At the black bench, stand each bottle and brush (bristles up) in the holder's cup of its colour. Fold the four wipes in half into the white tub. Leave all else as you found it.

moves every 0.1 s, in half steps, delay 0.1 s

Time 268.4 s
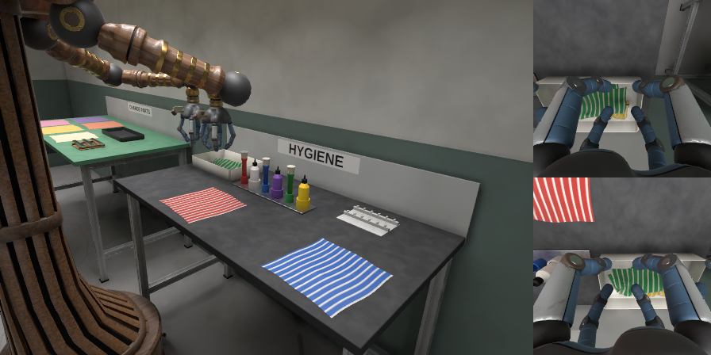C519 R447589617500600501502499600058t500461679i539500679m500539679r461500679e477517518 L414589651501600501400501502058t500539679i539500679m500462679r461500679e312515670

R454500430 L458500432e481516495
R464504424 L465502425e492518493
R474506421 L476504420e505518493
R486508416 L488506420500502500500
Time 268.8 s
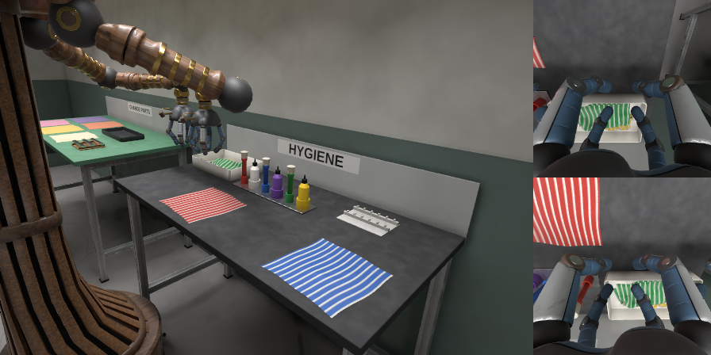C519 R438589602501600501502499600058t500461679i539500679m500539679r461500679e478521507 L405590635501600500400501502058t500539679i539500679m500462679r461500679e306518669

R495508416498502501500 L495508418
R500510418 L502510417
R504510417 L504510417499502503500
R506510416 L507510418
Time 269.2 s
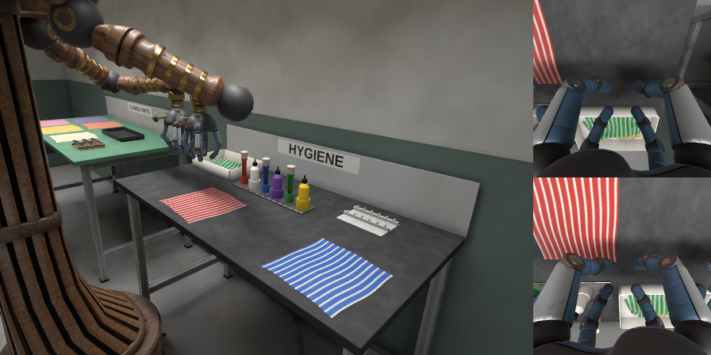C519 R437591584500600501503499600058t500461679i539500679m500539679r461500679e480524490 L405592618501600501400501503058t500539679i539500679m500462679r461500679e311523666

R509512417498502501500e502498421 L510512419e550518479
R514514419 L515512421499502498500e554518477
R518514421 L521514422e556520473
R522516424498502501500 L527518425
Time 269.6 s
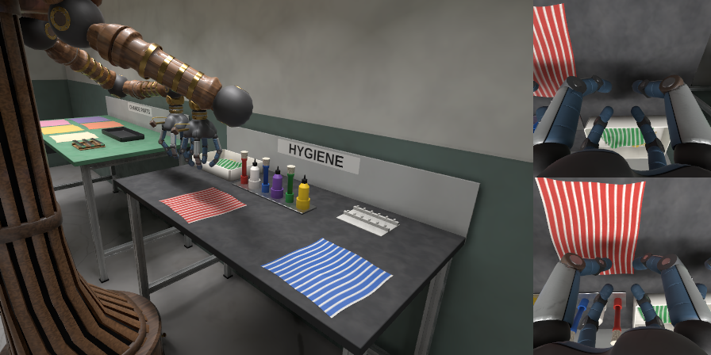C519 R439594568500600501504499600058t500461679i539500679m500539679r461500679e480525471 L407594602500600501400500504058t500539679i539500679m500462679r461500679e322527661

R527518425 L531520428500502500500
R531522428497502499500 L534520429
R532522430499502498500 L535520430499504498500
R533520431500502500500 L536520432e560512460
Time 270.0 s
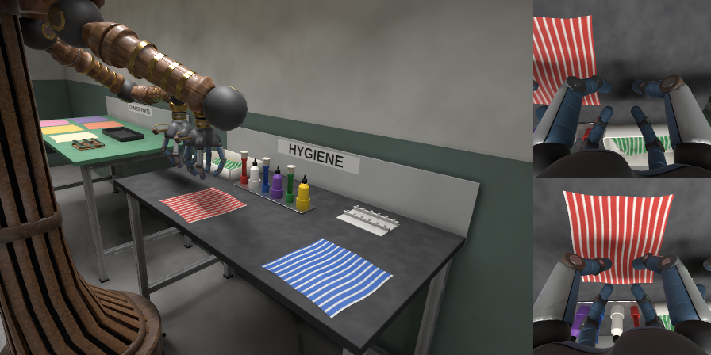C519 R446599549500600500505500600058t500461679i539500679m500539679r461500679e477524452 L416599584500600501400500505058t500539679i539500679m500462679r461500679e336532654

R533520431498504501500 L536522432499502498500e562508459
R533522431 L536522432499502498500
R532526434499502498500 L535526435
R524536448 L528536448499502498500
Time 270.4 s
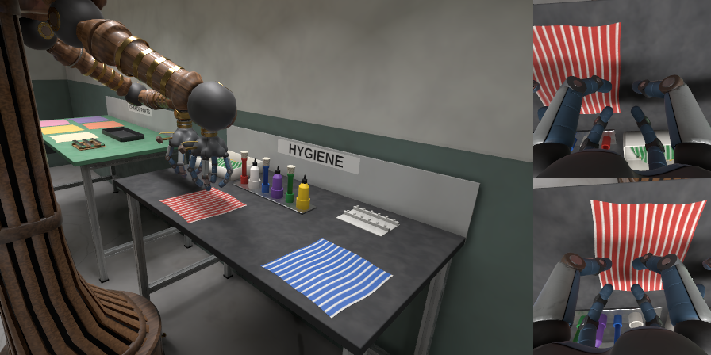C519 R454604534500600500507500600058t500461679i539500679m500539679r461500679e472520434 L424604569500600500400500507058t500539679i539500679m500462679r461500679e349535644

R516544463 L517546465
R508548482e489508488 L506548483
R501546493e494512501 L502546495
R497540499 L500540500
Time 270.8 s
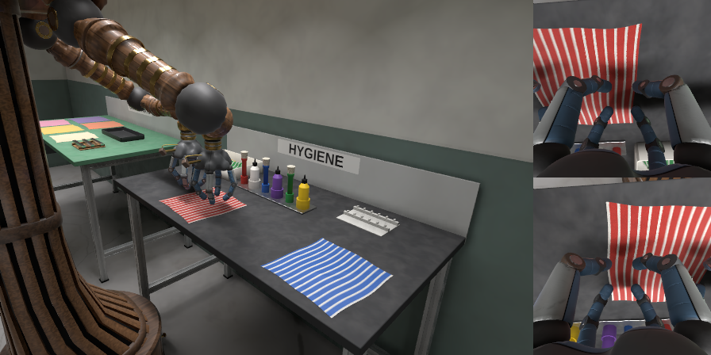C519 R458615527500600500508500600058t500461679i539500679m500539679r461500679e467520426 L428615562500600500400500508058t500539679i539500679m500461679r461500679e355539636

R498532501 L497532502
R496522500 L497524499e501504497
R497514499 L497516499
R499508498 L497508499
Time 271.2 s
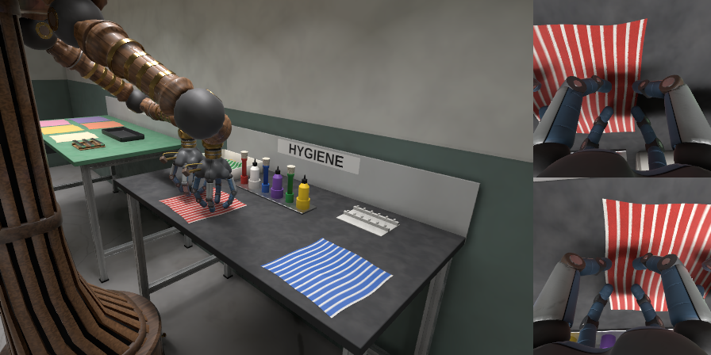C519 R458621527500600500508500600058t500461679i539500679m500539679r461500679e466524427 L428622562500600500400500508058t500539679i539500679m500461679r461500679e354542635

hold
hold
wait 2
R497498502
R496498505 L497498502
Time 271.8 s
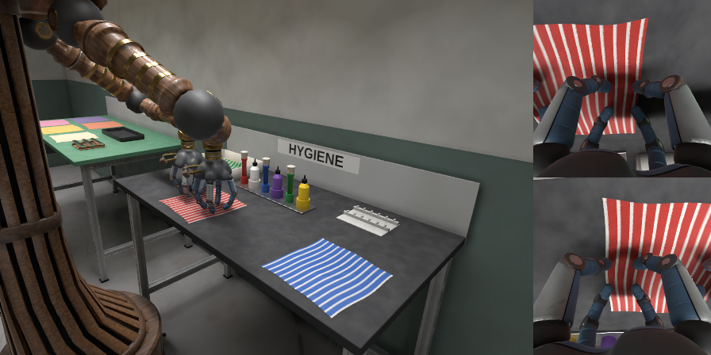C519 R458622527500600500508500600058t500461679i539500679m500539679r461500679e466524427 L428622562500600500400500508058t500539679i539500679m500461679r461500679e354542635

hold
hold
hold
R497504499 L497504499
R497508499 L497510499
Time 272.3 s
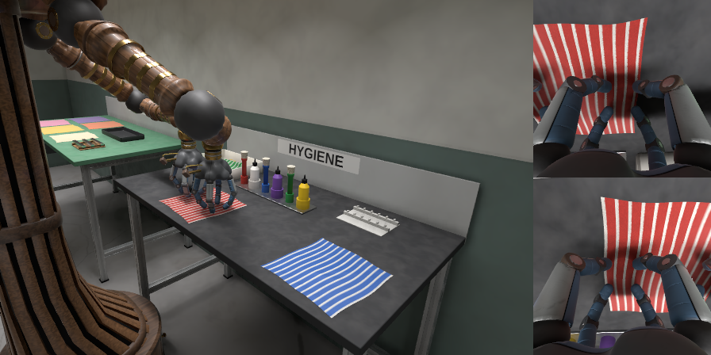C519 R458622527500600500508500600058t500461679i539500679m500539679r461500679e466524427 L428622562500600500400500508058t500539679i539500679m500461679r461500679e354542635

R497510499 L498512501
R496510500 L498510501
R497510502 L496508500
R498506501 L496506500
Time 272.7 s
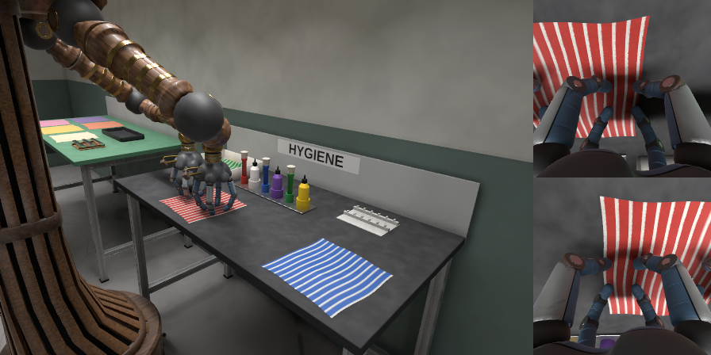C519 R458624527500600500508500600058t500461679i539500679m500539679r461500679e465526428 L428625562500600500400500508058t500539679i539500679m500461679r461500679e353543634

hold
hold
Rt500505500i495500500m500495500r505500500 Lt500496501i496500500m500505500r505500500
L497506499
Rt500501500i494500500r505500500 Lt500501500i495500500r506500500
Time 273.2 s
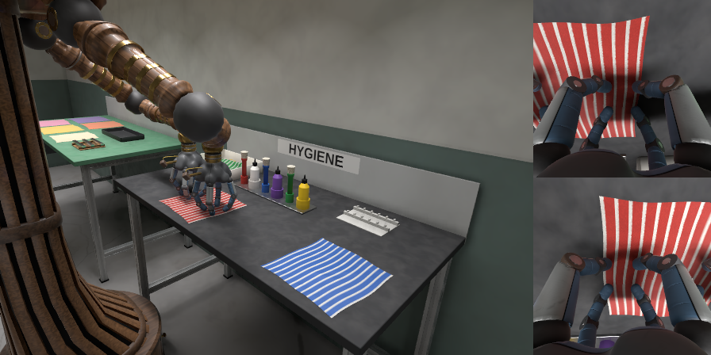C519 R457625527500600500507500600058t500461679i539500679m500538679r462500679e466526428 L428625562500600500400500508057t500538679i538500679m500461679r462500679e353543634

Rt500497500i499501500m501494500r505500500 L500508500i495500500m500500499r506500499
R499506498500502500500r505500500 Lr506500500
Rm501494500r506500500 Li495500500m500498500r506500500
R499506498t500501500i498501499m500498499r502500499 L497506499i495500500r502500500
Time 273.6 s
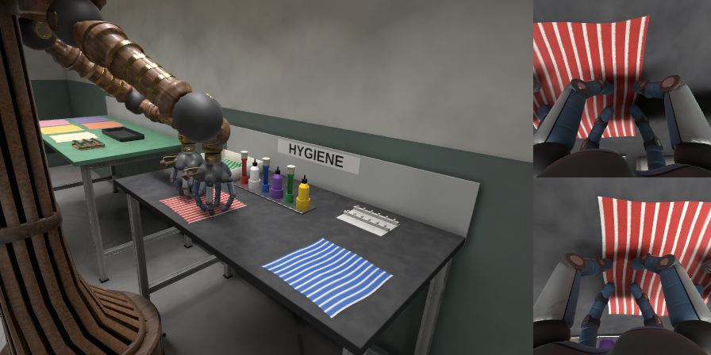C519 R457625528499600501508499600053t500462679i537499679m500534679r466500679e465526428 L428625562500600500400500508055t500538678i532500679m500463678r467500679e353543634

Rt500513495i481501492m499482491r518501491 Li495500500r500499499
Rt500524489i466501482m499467481r533501481 Li494500499
Rt500528484i460500475m500461474r539500474 Li494501500
Rt500519489i474500483m500474483r526500483 L497506502500500500500
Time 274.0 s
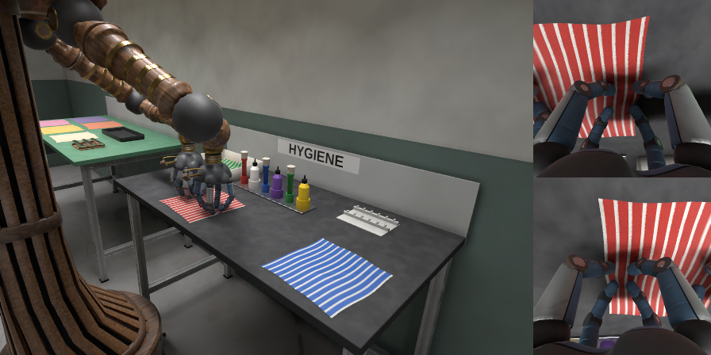C519 R457626527500600500508500600022t500475674i519500672m500517671r484500671e465526428 L428625562500600500400500508057t500538678i529499679m500462678r467500679e354543634

Rt500510495i484502490m499483490r517502490 L497506502i494500499
Ri484503491 Li494500499
Rt500511495i483503490m499482489r518503489 Li494500499
Rt500512494i482503488m499480487r519503487
Ri481503487m499479486r520503486 Li493501499
Rt500513492i480503486m499478485r521503485
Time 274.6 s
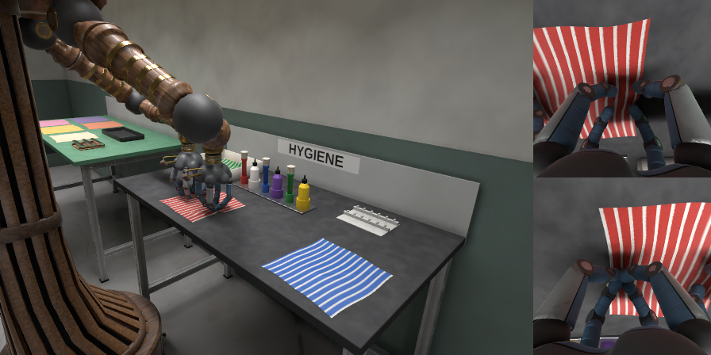C519 R458626527500600500508500600003t500485671i509497669m501508669r493497669e465526428 L428625561500600499400500508057t500539678i525500680m500462679r468500679e353543634

Rt500514491 Li493500499
Ri479503485m499477484r522503484 Li492500498
Rm499477483
Rt500515491i478503484r523503483 Li491501498
Rm499476483
Rm499476482 Lr499500500
Rt500516490i477503483m499475482r524503482 Li491500498
hold
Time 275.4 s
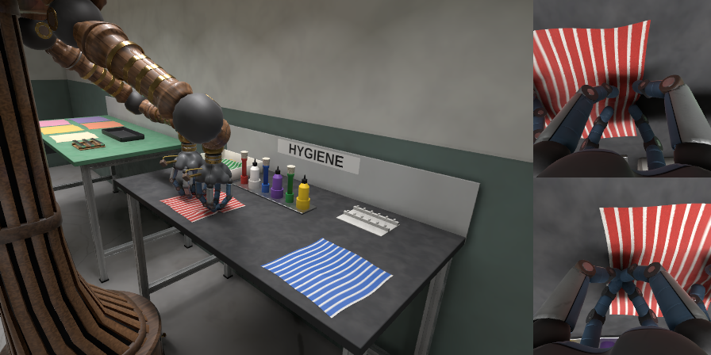C519 R457626527500600500508500600003t500486672i509497670m501508670r493497670e465526428 L428625561500600498400500508057t500539679i522500681m500462679r468500678e353543634

Rt500516489m499475481 Li490500498
Rt500517489i476503482m499474481r525502481 Li490500497
Li489501497
Li488501497
Ri475503481m499473480r526503480
Rt500518488 Li487500496
Rm499473479 Li485500497
